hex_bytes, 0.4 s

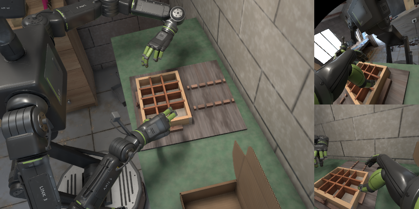R -76 855 625, 11 63 77, 92 -36 16, 70, tips 15 4 124, 23 89 126, 6 89 125, -10 41 66, -22 40 59. L -117 872 933, -32 89 -31, 49 44 75, 71, tips 14 -4 124, 24 -89 125, 7 -90 125, -10 -40 66, -22 -39 59. Base. Camera 1021, -8 78 62, 99 10 0

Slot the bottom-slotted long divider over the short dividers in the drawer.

8178037EF7F08307ED44F8008008008008008008008008008008008008008008009DC86F6EAA4B68847544E800800800800800800800800800800800800800800800800800800
